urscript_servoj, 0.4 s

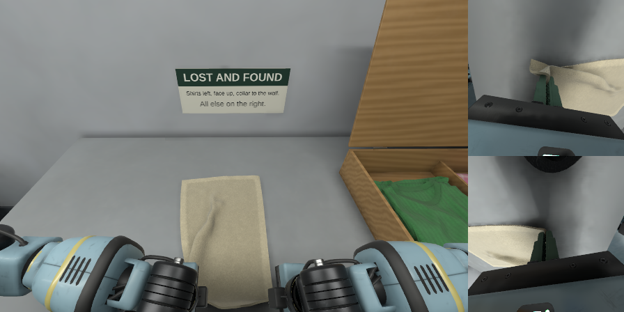R joints 79 40 -99 135 40 -75 7, 312 -90 51, 23 24 -94, -97 -1 -24, 3. L joints 78 32 -97 131 44 -93 12, 313 97 50, 24 1 -97, 97 2 24, 3. Torso joints 475. Base. Head 0 40. Camera 152 0 605, 77 0 -64, 0 -100 0
servoj([1.3843, 0.7061, -1.7250, 2.3494, 0.7007, -1.3058, 0.1268]) # right
rq_move(248) # right
servoj([1.3675, 0.5514, -1.6864, 2.2880, 0.7661, -1.6305, 0.2017]) # left
rq_move(247) # left
set_torso([0.475])
set_base([0.000, 0.000, 0.0000])
set_head([0.0007, 0.6984])

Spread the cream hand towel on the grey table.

servoj([1.3211, 0.6922, -1.7672, 2.3744, 0.6003, -1.3410, 0.1735]) # right
rq_move(242) # right
servoj([1.3127, 0.5435, -1.7348, 2.3164, 0.6851, -1.6442, 0.2502]) # left
rq_move(243) # left
set_head([0.0007, 0.7011])
